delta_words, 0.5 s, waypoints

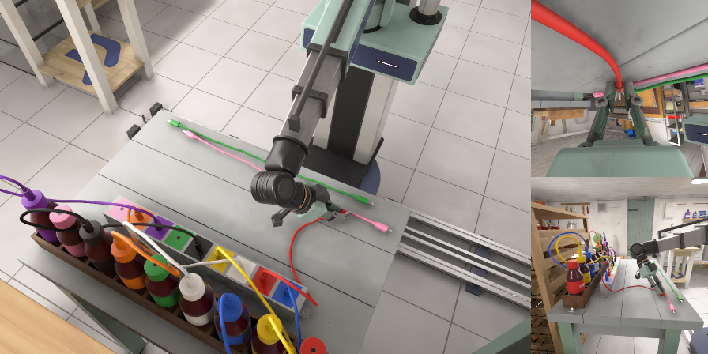R 167 846 526, 68 71 17, -24 0 97, 15. Base. Camera 1666, -1 80 60, 100 1 0

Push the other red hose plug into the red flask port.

R left 6 up 73 near 20 tipnear 4 ccw 2 tipleft 6 close 15 B500500500
